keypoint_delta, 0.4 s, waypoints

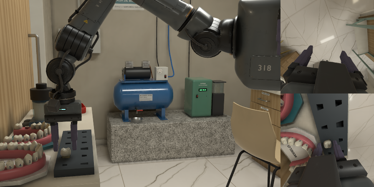R -207 280 773, 1 100 0, 98 -1 19, 39. L 345 14 606, 0 100 0, -91 0 41, 94. Base. Camera 333, 0 17 99, 100 0 0

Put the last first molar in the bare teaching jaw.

R500513499500500500500500501 B500500500
